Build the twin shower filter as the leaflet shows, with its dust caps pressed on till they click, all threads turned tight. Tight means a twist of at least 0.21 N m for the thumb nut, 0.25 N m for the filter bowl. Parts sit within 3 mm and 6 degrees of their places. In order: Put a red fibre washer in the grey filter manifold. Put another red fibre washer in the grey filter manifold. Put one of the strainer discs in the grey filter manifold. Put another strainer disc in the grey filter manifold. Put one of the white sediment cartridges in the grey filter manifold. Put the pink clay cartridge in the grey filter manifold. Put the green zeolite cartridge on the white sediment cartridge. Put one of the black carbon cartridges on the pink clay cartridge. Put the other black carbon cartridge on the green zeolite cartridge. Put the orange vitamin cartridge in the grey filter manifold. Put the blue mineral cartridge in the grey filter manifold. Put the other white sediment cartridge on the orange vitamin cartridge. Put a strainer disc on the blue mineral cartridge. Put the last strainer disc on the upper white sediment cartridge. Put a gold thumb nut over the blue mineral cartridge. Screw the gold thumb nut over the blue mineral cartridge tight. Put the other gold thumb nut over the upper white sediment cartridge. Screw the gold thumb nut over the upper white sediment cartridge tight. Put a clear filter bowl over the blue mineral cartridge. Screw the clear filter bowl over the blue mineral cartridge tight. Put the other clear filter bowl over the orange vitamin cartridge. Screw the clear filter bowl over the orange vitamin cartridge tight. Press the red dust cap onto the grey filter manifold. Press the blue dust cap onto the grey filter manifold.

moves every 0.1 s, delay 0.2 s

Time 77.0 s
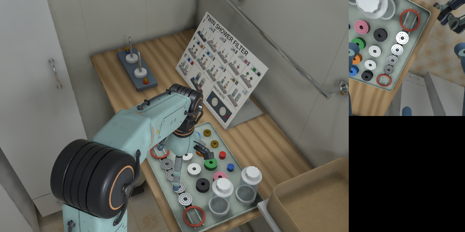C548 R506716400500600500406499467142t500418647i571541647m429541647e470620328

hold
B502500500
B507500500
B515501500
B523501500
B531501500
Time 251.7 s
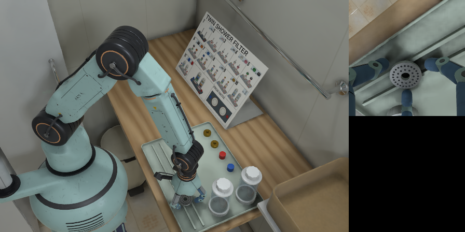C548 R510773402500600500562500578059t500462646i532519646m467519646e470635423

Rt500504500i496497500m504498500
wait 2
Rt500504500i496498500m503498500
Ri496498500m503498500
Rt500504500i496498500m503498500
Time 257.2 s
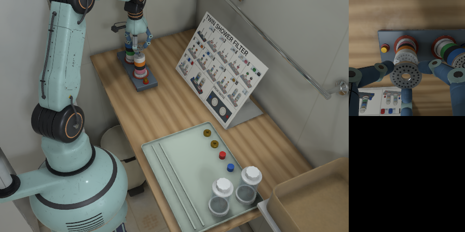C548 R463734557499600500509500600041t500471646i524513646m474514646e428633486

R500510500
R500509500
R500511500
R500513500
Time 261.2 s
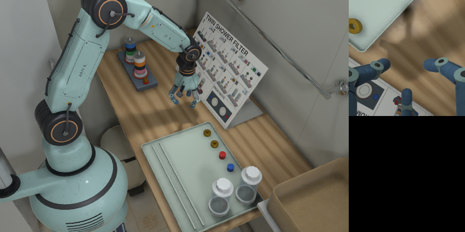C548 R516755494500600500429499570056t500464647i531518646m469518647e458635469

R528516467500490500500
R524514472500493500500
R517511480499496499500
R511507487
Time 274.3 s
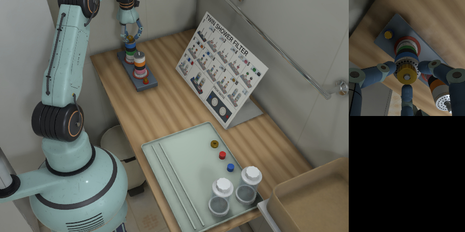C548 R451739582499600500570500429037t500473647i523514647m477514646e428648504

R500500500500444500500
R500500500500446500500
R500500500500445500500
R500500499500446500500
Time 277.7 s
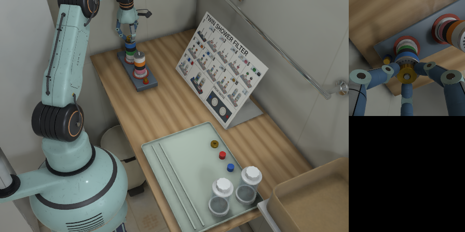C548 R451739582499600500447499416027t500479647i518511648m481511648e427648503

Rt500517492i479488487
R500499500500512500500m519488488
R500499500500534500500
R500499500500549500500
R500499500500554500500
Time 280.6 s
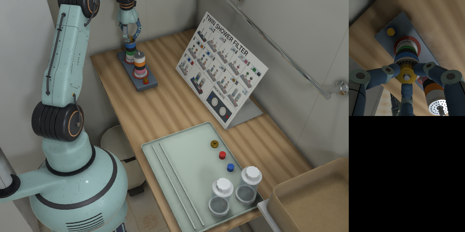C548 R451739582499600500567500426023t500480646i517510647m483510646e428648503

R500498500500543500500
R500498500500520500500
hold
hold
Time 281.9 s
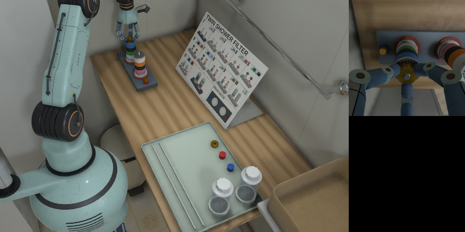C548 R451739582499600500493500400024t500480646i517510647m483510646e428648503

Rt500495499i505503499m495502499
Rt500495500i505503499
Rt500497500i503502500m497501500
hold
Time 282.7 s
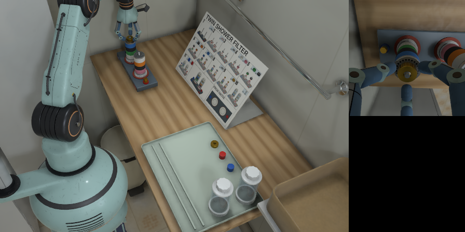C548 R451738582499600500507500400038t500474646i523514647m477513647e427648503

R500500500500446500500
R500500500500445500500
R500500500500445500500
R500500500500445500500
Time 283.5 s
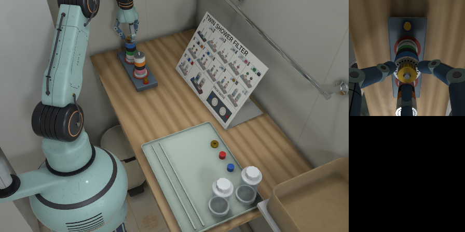C548 R451738582499600499600501503038t500473647i524513647m477513647e427648503

R501500501500445500500
R500500500500445500500
R500500500500446500500
R500500500500445500500
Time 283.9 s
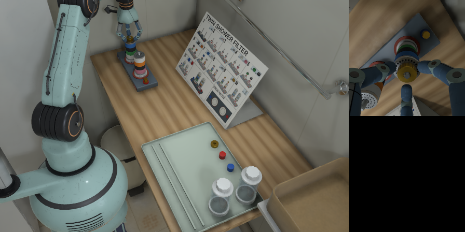C548 R451738582500600500565500576038t500473647i524513647m477513647e427648503

R500500500500444500500
R500500500500445500500
R500500500500446500500
R500501500500445500500
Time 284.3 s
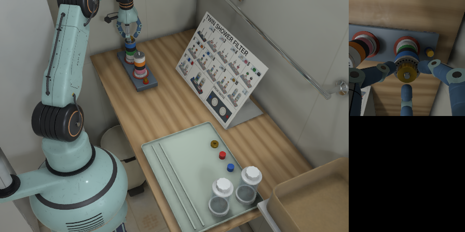C548 R451738582500600500477500597038t500473647i524513647m477513647e427648503

R500501500500445500500
R500500500500446500500
R500500500500445500500
R500500500500445500500
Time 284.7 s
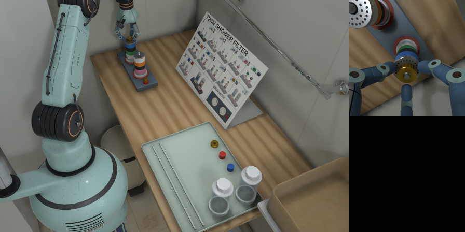C548 R451739582499600500419500559038t500473647i524513647m477513647e427648503

R500500500500444500500
R500500500500445500500
R500500500501446500500
R500500500501446500500
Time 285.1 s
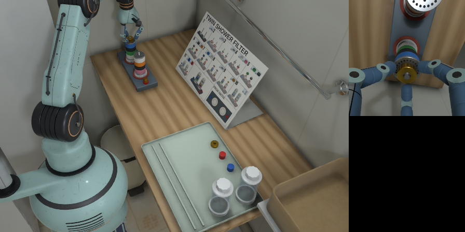C548 R451739582499600500405499469038t500473647i524513647m477513647e428648503

R500500500500458500500
R500500500500480500500
hold
R500500500500499500500
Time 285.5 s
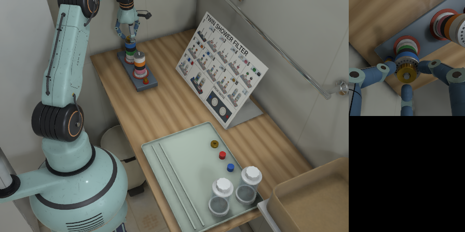C548 R451739582499600500443499418038t500473647i524513647m477513647e428648503

hold
hold
Rt500505500i495498500m505498500
hold
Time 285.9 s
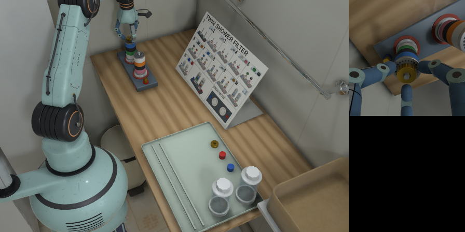C548 R451739582499600500447499415038t500473647i524513647m477513647e428648503

Rt500505500i495498500m505498500
Rt500505500i495497500m505497500
Rt500505500i495497500m504497500
Rt500501500i499499500m501499500
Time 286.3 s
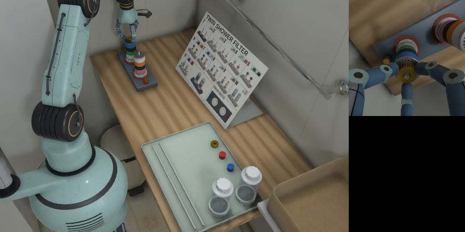C548 R451739582499600500447499415028t500478647i519511647m481511647e428648503

Rt500506497i491495496m508495496
Rt500512494i484491491m516491491
Rt500517491i479488487m521488487
Rt500516492
R500499500500513500500
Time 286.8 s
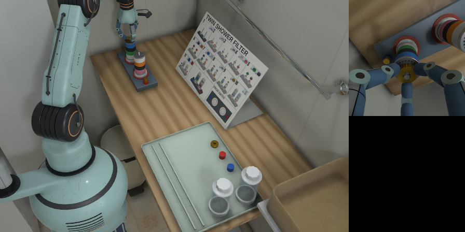C548 R451739582499600500447499415023t500480646i517510647m483510646e428648503

R500499500500535500500m519488489
R500499500500550500500
R500499500500553500500
R500499500500555500500
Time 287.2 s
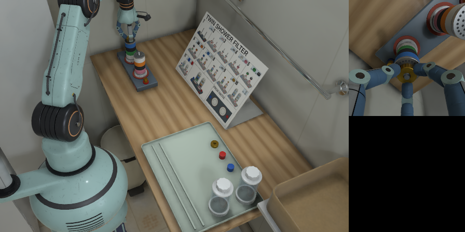C548 R451739582499600500416499446023t500481646i517510647m483510646e428648503

R500499500500555500500
R500499500500555500500
R500499500499555500500
R500499500499555500500
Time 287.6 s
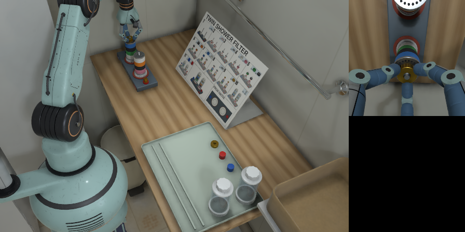C548 R451739582499600500401499515023t500481646i517510647m483510646e427648503

R500499500500555500500
R500499500500556500500
R500499500500555500500
R500499500500555500500
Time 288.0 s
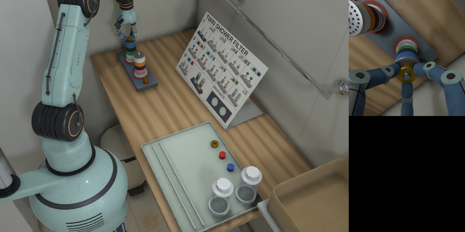C548 R451739582500600500454500589023t500481646i517510647m483510646e427648503

R500499500500554500500
R500499500500554500500
R500498500500555500500
R500498500500555500500
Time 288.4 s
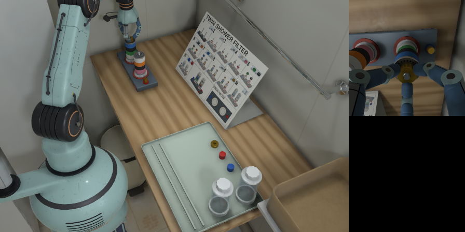C548 R451739582500600499534501594023t500480646i517510647m483510646e427648503

R500499500500556500500
R500499500500555500500
R500498500500555500500
R500498500500555500500
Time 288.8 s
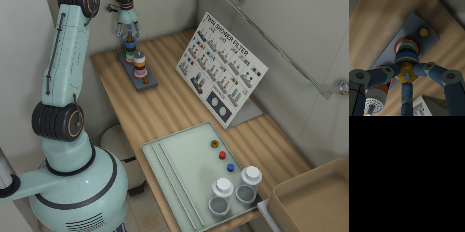C548 R451739582499600499592501539023t500480646i517510647m483510646e427648504

R500498500500555500500
R500498500500555500500
R500498500500555500500
R500498500500556500500
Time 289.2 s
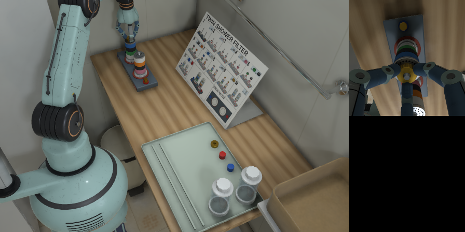C548 R451739582499600499595501468023t500481646i517510647m483510646e428648504

R500498500500555500500
R500498500500555500500
R500498500500554500500
R500498500500542500500
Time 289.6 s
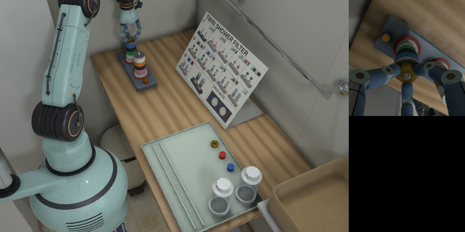C548 R451739582499600500530500405023t500481646i517510647m483510646e428648503

R500498500500521500500
hold
hold
Rt500511495i484492492m514490492
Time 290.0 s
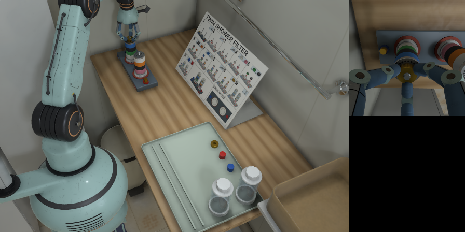C548 R451739582499600500492500400023t500481646i517510647m483510646e428648503

Rt500504499i494497498m505496498
Rt500499500i501500500m499501500
Rt500497500i503501500m498502500
Rt500495499i504502499m496502499
Rt500494499i505503499m496502499
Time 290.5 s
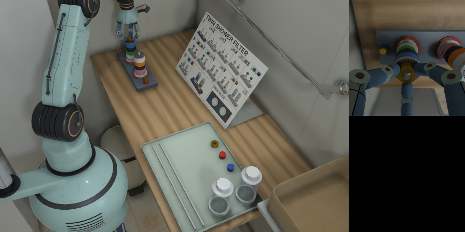C548 R451739582499600500492500400027t500479647i518511647m481511647e428648503

Rt500496500
Ri502501500m498501500
R500501499500496500500
R500500500500478500500
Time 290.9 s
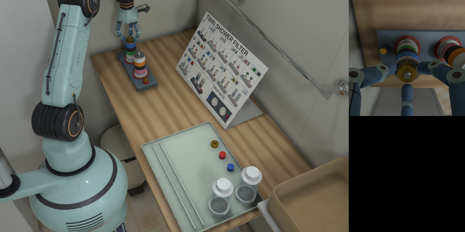C548 R451739582499600500492500400037t500474646i523513646m478513646e428648503

R500500500500458500500
R499500500500449500500
R499500500500447500500
R500500500501448500500
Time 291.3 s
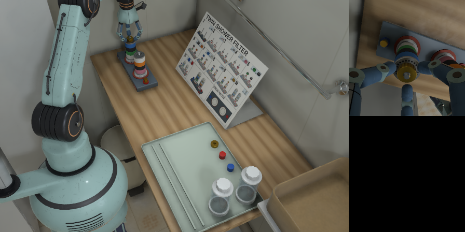C548 R451739582499600500535500406037t500473646i523513646m478513646e428648503

R500501500501447500500
R500500500500447500500
R500500500500447500500
R500500500500446500500
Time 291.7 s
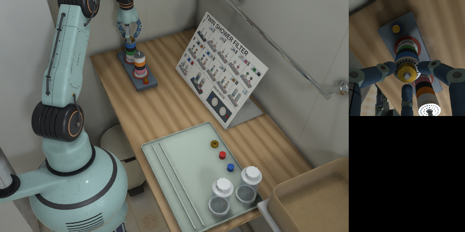C548 R451739582499600500591501459037t500473646i523513646m478513646e428648503

R500500500500447500500
R500500500500447500500
R500500500501447500500
R500500500501447500500
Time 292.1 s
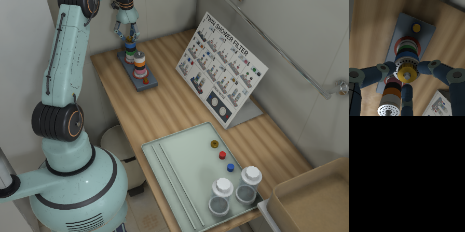C548 R451739582499600499593501537037t500473646i523513646m478513646e427648503

R500500500500447500500
R500500500500447500500
R500500500500448500500
R500500500500447500500
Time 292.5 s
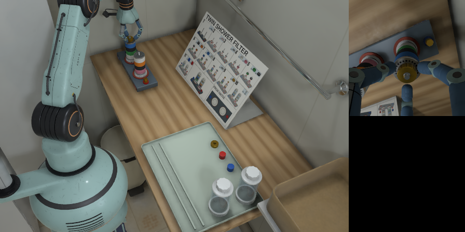C548 R451739582499600500529500596037t500473646i523513646m478513646e427648503

R500500500500446500500
R500500500500446499500
R500500500500447499500
R500500500500448500500
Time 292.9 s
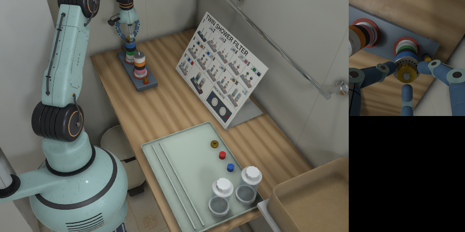C548 R451739582499600500460500591037t500473646i523513646m478513646e427648503

R500501500500451500500
R500501500500469500500
R500500500500489500500
hold
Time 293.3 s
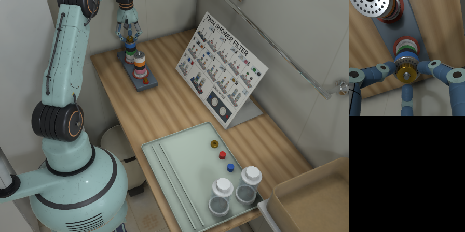C548 R451739582500600500409500541037t500473646i523513646m478513646e427648503

hold
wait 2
R500501500
R500502500
hold
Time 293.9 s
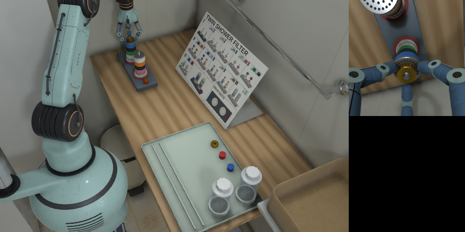C548 R451739582500600500407500537037t500473646i523513646m478513646e427648503

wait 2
Rt500504500i496498500m503498500
hold
Rt500504500i496498500
Rt500504500i496498500m503498500
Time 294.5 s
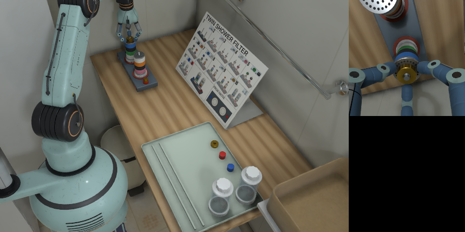C548 R451740582500600500407500537034t500475646i522512646m478513646e427648503

Rt500504500i496498500m503498500
Rt500502500i496498500
Rt500502499i497498498
Rt500508496i489493494m510494495
Rt500514493i482489489m517490490
Rt500516493i480488489m519489489
R500499500500511500500
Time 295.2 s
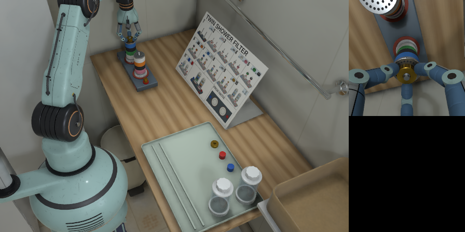C548 R451739582500600500407500537026t500479646i518510646m482511646e427648503

R500499500500529500500t500510496i487492493m512493494
R500499500500542500500
R500499500500547500500
R500499500500547500500t500512495i484492492m513491493
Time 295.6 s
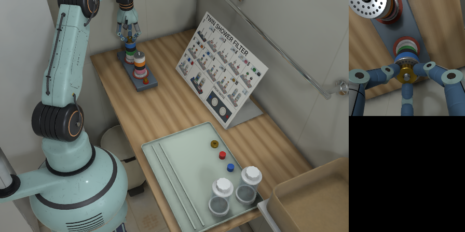C548 R451740582500600500422500562024t500480646i517509646m483511645e427648503

R500499500500547500500t500513494i482491491m515490492
R500499500500548500500t500515493i480490489m517489490
R500499500500547500500
R500499500500547500500
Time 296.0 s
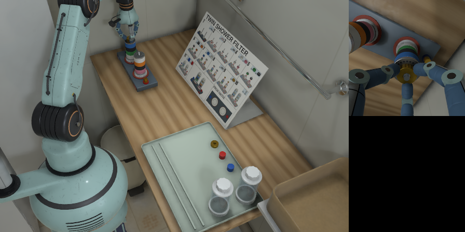C548 R451740582500600500472500596024t500480646i517509646m483511645e427648503

R500499500500547500500m517488490
R500499500500547500500t500512494i483491491m514490492
R500499500500548500500t500510496i486493493m511491494
R500499500500543500500
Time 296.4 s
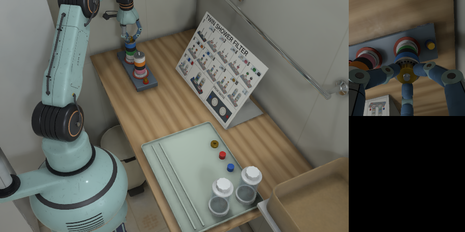C548 R451740582499600499542501591023t500480646i517509646m483511645e427648504

R500499500500535500500i486494493
R500499500500530500500t500511495i484494493
R500499500500528500500t500513494i482494491m513488492
R500499500500528500500t500514493i479494490m514486491
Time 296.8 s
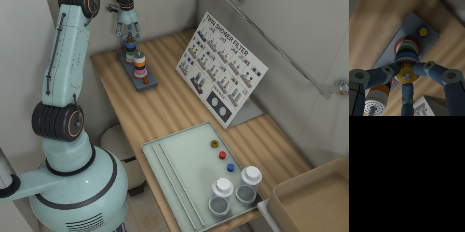C548 R451740582499600499587501549024t500480646i518508646m484511645e428648504

R500499500500528500500t500515493i478494489
R500499500500528499500m514484491
R500499500500528499500m513483491
R500499500500528500500i477496489
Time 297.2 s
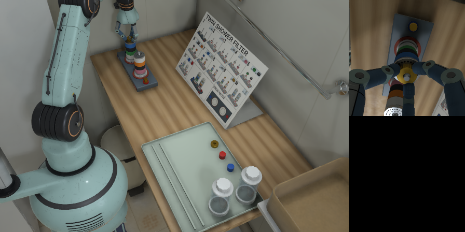C548 R451740582499600499600501504023t500480646i518507646m485513645e428648504

R500499500500529500500i476498489m511481490
R500499499500522500500i477501490m511478490
R499499498500511500500i477503490m510476489
Ri477505490m509474489
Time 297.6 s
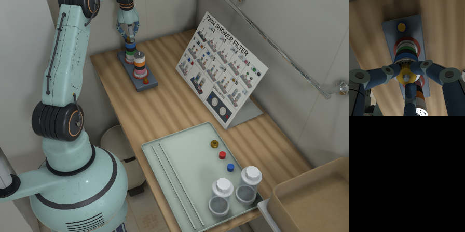C548 R451740582499600499595501468023t500481646i518503645m486516646e428648504

hold
Rt501515493i476506490m508473489
Rt500508497i488502496m505486496
Rt500501500i500499500m501500500
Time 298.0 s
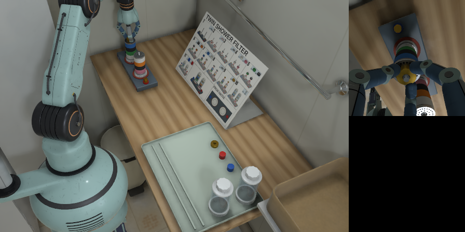C548 R451740582499600500591501459023t500481646i518503645m486516646e428648504

Rt500498500i502501500m498501500
Rt500496500i503502500m496502500
R500500499500500500500t500492500i506508500m491501500
Rt500492500i507509500m490499500
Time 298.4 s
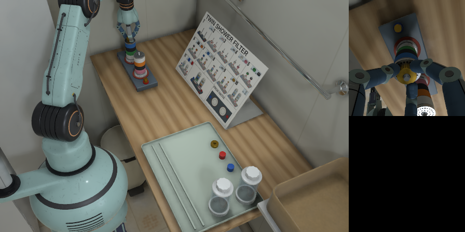C548 R451739582499600500591501459026t500479646i520503646m487518646e428648504

Rt500495500i505511500m492498500
Ri501506500m496497500
R500497500i499503501m498498501
R500491500
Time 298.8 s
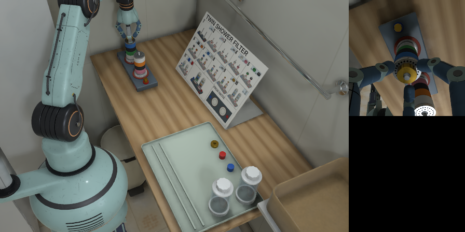C548 R451739582499600500591501459042t500471646i527513646m476516646e428648503

R502487495500499500500
R506485486500498500500
R512484475500494500500
R518483463500486500500
